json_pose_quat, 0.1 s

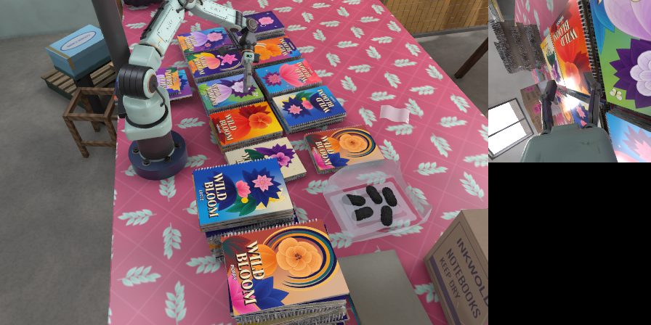R 306 171 98, -18 -81 -56, -7 58 -81, 46. Camera 127 -778 847, 11 64 -76, 98 -19 -2
{"arm": {"position": [0.306, 0.171, 0.098], "rotation": [0.097, -0.011, -0.883, 0.458], "gripper": 0.046}}

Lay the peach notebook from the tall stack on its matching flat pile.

{"arm": {"position": [0.329, 0.133, 0.127], "rotation": [0.140, -0.042, -0.900, 0.409]}}
